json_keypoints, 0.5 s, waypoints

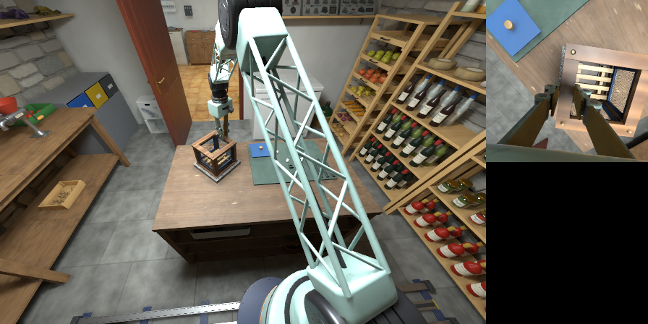R 920 262 1055, -1 1 -100, -71 70 1, 31. Base. Head -5 47. Camera 60 204 1707, 68 -6 -73, -8 -100 0
{"arm": {"points": [920.9, 261.5, 1174.8, 938.4, 244.3, 1054.6, 902.2, 280.2, 1055.0]}, "base": [0.0, 0.0, 0.000], "head": [-0.080, 0.816]}

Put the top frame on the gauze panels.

{"arm": {"points": [920.5, 261.9, 1170.9, 927.3, 255.2, 1050.9, 913.1, 269.3, 1050.9]}, "base": [0.0, 0.1, 0.000], "head": [-0.082, 0.816]}
